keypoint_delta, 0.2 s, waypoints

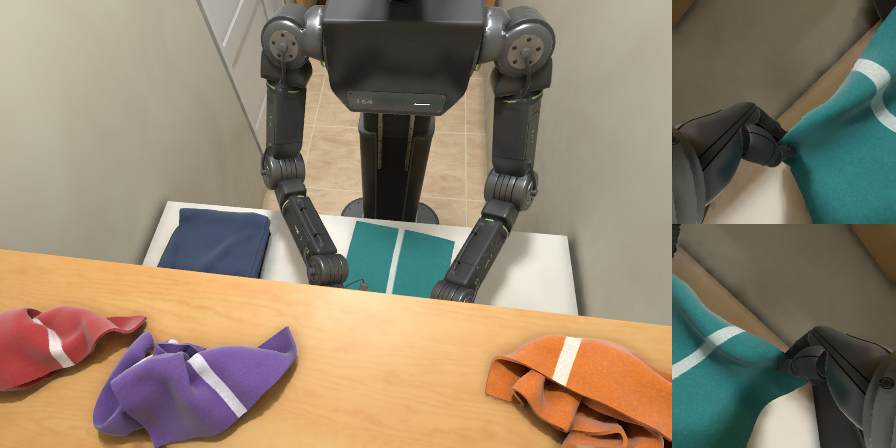R -87 884 134, -4 94 -35, -9 -35 -93, 0, tips 14 46 103, 13 55 105, 5 38 53, -8 36 47, -18 35 43. L 119 910 80, -9 94 -34, 24 35 91, 0, tips 14 -34 104, 18 -45 106, 4 -42 106, -10 -38 102, -23 -39 92. Base. Camera 977, -8 88 46, 100 9 0

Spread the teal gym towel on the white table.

R510512533494492479493489481t506535473i508461477m500500500r500499500l500500500 L504507517494492479494489480t505461473i496528485m500514492r500500500l500499500 B500500500
